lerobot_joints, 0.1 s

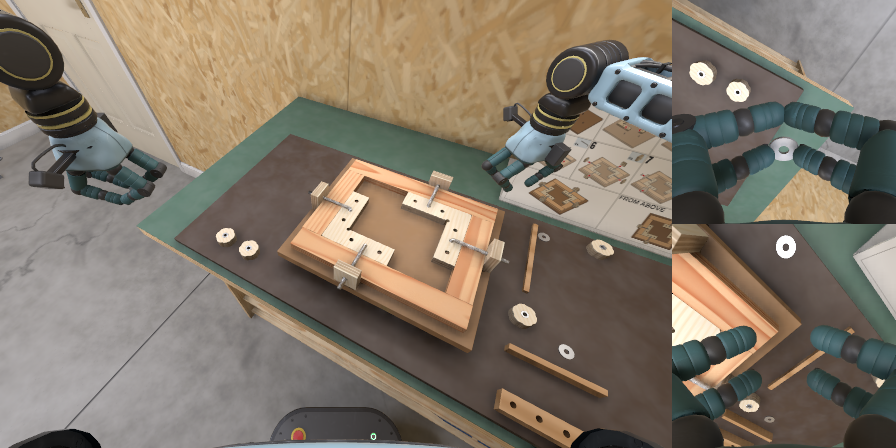R joints 105 55 -106 80 99 -88 96, 538 -350 133, -1 0 -100, 29 -96 0, 33, tips 19 -25 109, 19 25 109, -19 25 109, -19 -24 109. L joints 127 69 -117 106 105 -94 -56, 443 331 195, -1 -1 -100, 2 100 -1, 0, tips 19 6 108, 19 -7 108, -19 -14 109, -19 15 110. Torso joints 686. Base. Head 0 52. Camera 129 0 529, 61 0 -79, 0 -100 0
{"right_j1.pos": 105.0, "right_j2.pos": 55.0, "right_j3.pos": -106.4, "right_j4.pos": 79.7, "right_j5.pos": 99.3, "right_j6.pos": -87.7, "right_j7.pos": 96.2, "right_grip.pos": 30, "right_thumb_x.pos": 18.6, "right_thumb_y.pos": -24.8, "right_thumb_z.pos": 109.0, "right_index_x.pos": 18.6, "right_index_y.pos": 24.5, "right_index_z.pos": 109.1, "right_middle_x.pos": -18.6, "right_middle_y.pos": 24.7, "right_middle_z.pos": 109.4, "right_ring_x.pos": -18.6, "right_ring_y.pos": -24.5, "right_ring_z.pos": 109.1, "left_j1.pos": 126.6, "left_j2.pos": 68.9, "left_j3.pos": -116.6, "left_j4.pos": 106.0, "left_j5.pos": 104.8, "left_j6.pos": -94.0, "left_j7.pos": -56.1, "left_grip.pos": 0, "left_thumb_x.pos": 18.6, "left_thumb_y.pos": 6.5, "left_thumb_z.pos": 108.3, "left_index_x.pos": 18.6, "left_index_y.pos": -6.7, "left_index_z.pos": 108.4, "left_middle_x.pos": -18.6, "left_middle_y.pos": -14.4, "left_middle_z.pos": 109.4, "left_ring_x.pos": -18.6, "left_ring_y.pos": 14.5, "left_ring_z.pos": 109.5, "t1.pos": 685.7, "forward.pos": 0.0, "left.pos": 0.0, "turn_left.pos": 0.0, "pan.pos": 0.0, "tilt.pos": 52.0}

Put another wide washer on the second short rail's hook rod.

{"right_j1.pos": 104.3, "right_j2.pos": 52.8, "right_j3.pos": -109.8, "right_j4.pos": 76.6, "right_j5.pos": 100.3, "right_j6.pos": -83.6, "right_j7.pos": 117.3, "right_grip.pos": 30, "right_thumb_x.pos": 18.6, "right_thumb_y.pos": -24.9, "right_thumb_z.pos": 108.9, "right_index_x.pos": 18.6, "right_index_y.pos": 24.6, "right_index_z.pos": 109.0, "right_middle_x.pos": -18.6, "right_middle_y.pos": 25.2, "right_middle_z.pos": 108.8, "right_ring_x.pos": -18.6, "right_ring_y.pos": -24.5, "right_ring_z.pos": 109.0, "left_j1.pos": 126.6, "left_j2.pos": 68.9, "left_j3.pos": -116.7, "left_j4.pos": 103.4, "left_j5.pos": 104.1, "left_j6.pos": -94.8, "left_j7.pos": -58.3, "left_grip.pos": 0, "left_thumb_x.pos": 18.6, "left_thumb_y.pos": 5.5, "left_thumb_z.pos": 107.6, "left_index_x.pos": 18.6, "left_index_y.pos": -5.2, "left_index_z.pos": 107.4, "left_middle_x.pos": -18.6, "left_middle_y.pos": -10.5, "left_middle_z.pos": 107.1, "left_ring_x.pos": -18.6, "left_ring_y.pos": 10.5, "left_ring_z.pos": 107.3, "t1.pos": 685.3, "forward.pos": 0.0, "left.pos": -0.1, "turn_left.pos": 0.0, "pan.pos": 0.0, "tilt.pos": 52.0}
